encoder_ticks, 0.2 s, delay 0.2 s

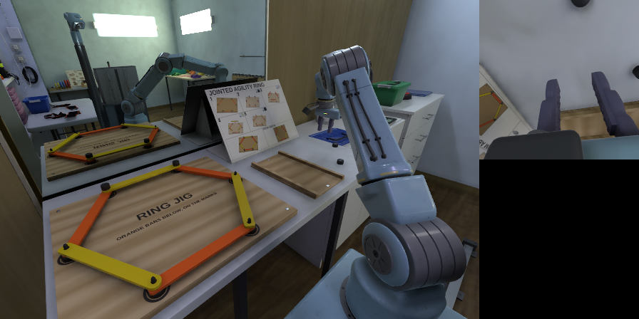R joints 31 44 -26 66 -7 88 8, 506 -429 92, 0 1 -100, -100 0 0, 34. Torso joints 413. Base. Camera 25 400 399, 70 -56 -44, -63 -77 -3
2397,2552,1748,2801,1969,3050,2143,34,413,0,0,2048

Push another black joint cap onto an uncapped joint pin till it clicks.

2480,2617,1760,2731,1984,3045,2089,34,413,0,0,2048
